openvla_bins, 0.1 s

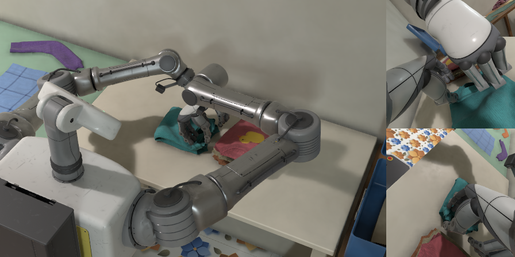R 18 33 1942, 32 80 52, -83 -4 56, 37, tips 14 24 134, 25 77 135, 6 78 135, -11 78 132. L 64 -25 2005, 27 79 55, -84 -8 53, 38, tips 14 -23 134, 25 -78 135, 7 -78 135, -11 -78 132. Base. Camera 2219, 2 -72 -69

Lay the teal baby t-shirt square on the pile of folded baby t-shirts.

131 129 127 127 130 126 91 128 128 128 128 128 128 128 128 128 128 128 128 131 129 127 128 129 125 95 128 128 128 128 128 128 128 128 128 128 128 128 128 128 128
